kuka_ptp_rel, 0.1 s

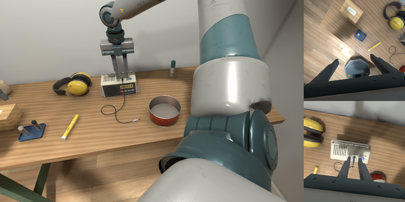R joints -37 127 19 101 -64 64 -112, 554 -486 117, 0 0 -100, -71 -71 0, 30. L joints 95 8 -66 83 92 -115 77, 602 -23 260, 0 0 -100, 0 -100 0, 128. Torso joints 608. Camera 102 -70 536, 40 -59 -70, -83 -56 0

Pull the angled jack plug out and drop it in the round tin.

R: PTP_REL {A1 -0.15, A2 0.03, A3 0.00, A4 0.12, A5 -0.09, A6 -0.20, A7 0.15}
